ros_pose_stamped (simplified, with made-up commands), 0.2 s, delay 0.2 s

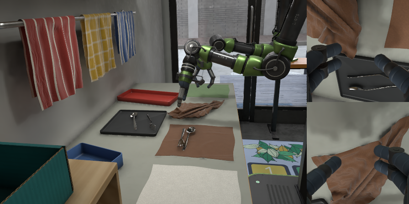R 472 -104 101, 0 10 -99, -98 18 2, 44, tips 0 -32 145, 12 30 147, -12 30 147. L 560 169 105, 24 -18 -95, 6 98 -17, 44, tips 0 31 146, 12 -30 147, -12 -30 147. Base. Camera 381 1334 515, 24 -91 -33, -97 -24 -6
right_pose: {position: {x: 0.4718, y: -0.1043, z: 0.1013}, orientation: {x: -0.640, y: 0.767, z: 0.039, w: 0.032}}
right_gripper: {position: 0.0443}
right_thumb: {thumb_x: 0.0000, thumb_y: -0.0316, thumb_z: 0.1454}
right_index: {index_x: 0.0115, index_y: 0.0298, index_z: 0.1468}
right_middle: {middle_x: -0.0115, middle_y: 0.0299, middle_z: 0.1468}
left_pose: {position: {x: 0.5596, y: 0.1689, z: 0.1054}, orientation: {x: 0.019, y: 0.988, z: -0.088, w: 0.123}}
left_gripper: {position: 0.0442}
left_thumb: {thumb_x: 0.0000, thumb_y: 0.0315, thumb_z: 0.1455}
left_index: {index_x: 0.0115, index_y: -0.0299, index_z: 0.1468}
left_middle: {middle_x: -0.0115, middle_y: -0.0297, middle_z: 0.1465}
base: {forward: 0.0000, left: 0.0000, turn_left: 0.000}

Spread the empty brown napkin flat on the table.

right_pose: {position: {x: 0.5015, y: -0.0968, z: 0.0933}, orientation: {x: -0.624, y: 0.781, z: 0.027, w: 0.022}}
right_thumb: {thumb_x: 0.0000, thumb_y: -0.0323, thumb_z: 0.1453}
right_index: {index_x: 0.0115, index_y: 0.0297, index_z: 0.1468}
right_middle: {middle_x: -0.0115, middle_y: 0.0297, middle_z: 0.1470}
left_pose: {position: {x: 0.5352, y: 0.1640, z: 0.1010}, orientation: {x: 0.180, y: 0.975, z: -0.079, w: 0.103}}
left_gripper: {position: 0.0446}
left_thumb: {thumb_x: 0.0000, thumb_y: 0.0318, thumb_z: 0.1456}
left_index: {index_x: 0.0115, index_y: -0.0308, index_z: 0.1465}
left_middle: {middle_x: -0.0115, middle_y: -0.0303, middle_z: 0.1464}
base: {forward: 0.0001, left: 0.0001, turn_left: 0.000}
